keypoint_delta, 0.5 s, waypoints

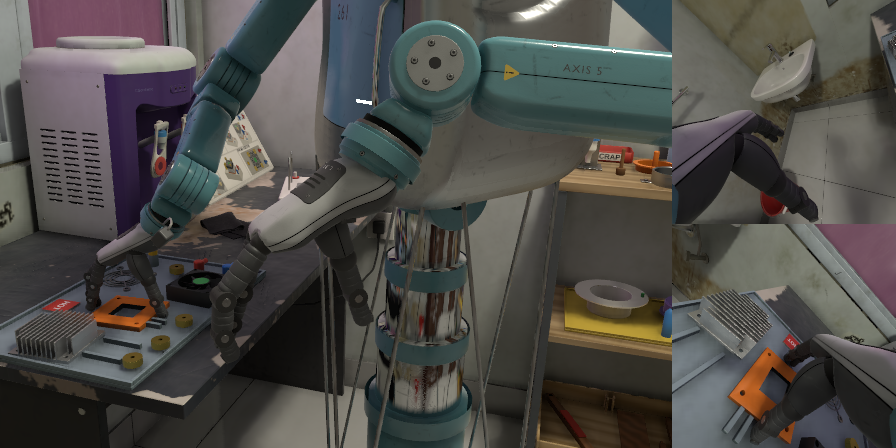R -310 433 919, 0 100 0, -97 0 24, 96, tips 15 -11 123, 21 105 125, 4 106 125. L -27 241 483, 0 100 0, 90 0 43, 96, tips 15 12 123, 21 -106 124, 4 -106 125. Base. Camera 1163, 1 31 95, 100 -2 0

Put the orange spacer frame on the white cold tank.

R500501500479500505522500494t500508501i500492501m500490500 B500500500
